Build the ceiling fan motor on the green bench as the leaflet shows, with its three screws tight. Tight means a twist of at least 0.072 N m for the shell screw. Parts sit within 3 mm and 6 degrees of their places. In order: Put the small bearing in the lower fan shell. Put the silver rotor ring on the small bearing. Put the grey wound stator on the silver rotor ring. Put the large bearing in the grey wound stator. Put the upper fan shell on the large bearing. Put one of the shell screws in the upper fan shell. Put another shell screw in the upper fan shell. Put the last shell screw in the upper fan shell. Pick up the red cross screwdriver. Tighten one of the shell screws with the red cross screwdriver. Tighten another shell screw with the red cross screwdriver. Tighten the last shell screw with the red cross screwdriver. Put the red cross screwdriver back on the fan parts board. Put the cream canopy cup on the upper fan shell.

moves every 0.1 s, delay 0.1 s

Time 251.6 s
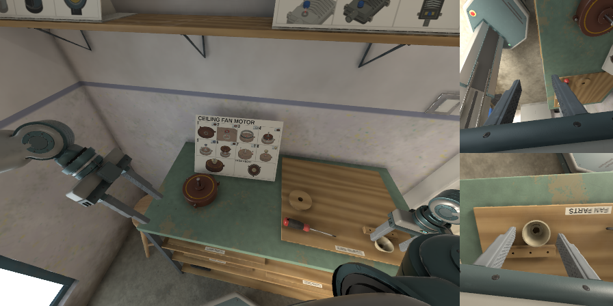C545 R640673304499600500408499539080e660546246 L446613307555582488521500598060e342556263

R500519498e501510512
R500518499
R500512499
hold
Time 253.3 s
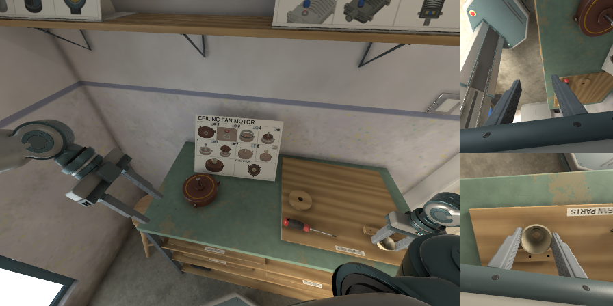C545 R640675304500600500408500540056e660547247 L446613307555582488521500598060e342556263

R452456516500509500500e500503503
R442467519500509500500e501508521
R435478522500508500500e501515538
R432486523500507500500e500520550
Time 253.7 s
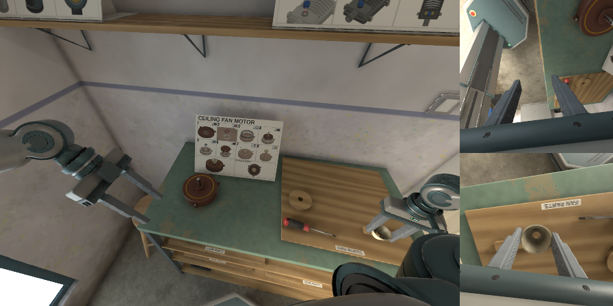C545 R627661309500600500413500549056e660546246 L446613307555582488521500598060e342556263

R430491523500507501500
R430493523500507501500
R430493522500507501500
R430494523500507500500
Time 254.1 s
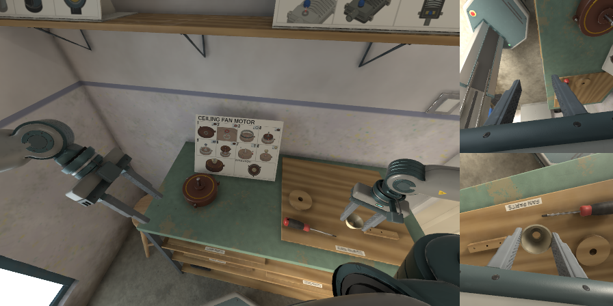C545 R605657316500600500417500556056e660553263 L446613307555582488521500598060e342556263

R430494523501507500500
R430494523501507500500
R430494523501507501500
R429494523500507501500e458518579
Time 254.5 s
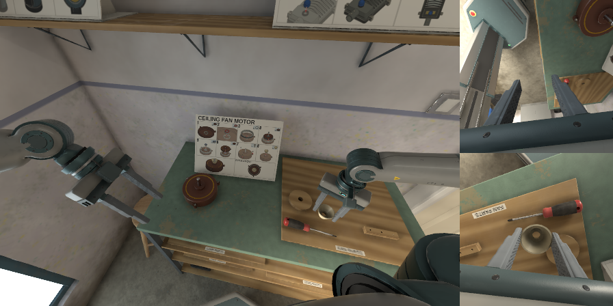C545 R582655325501600500422501562056e653560288 L447613307555582488521500598060e342556263

R429494522500507501500
R430494523500507500500
R430493522500507500500
R430494523501508501500
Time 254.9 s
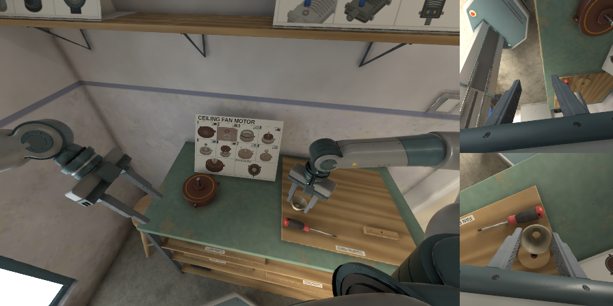C545 R559654332500600500427500569056e639566314 L447613307555582488521500598060e342556262

R430494522501508501500
R430494523501507501500
R431494523500507500500e433506548
R430494523500507500500e431503544
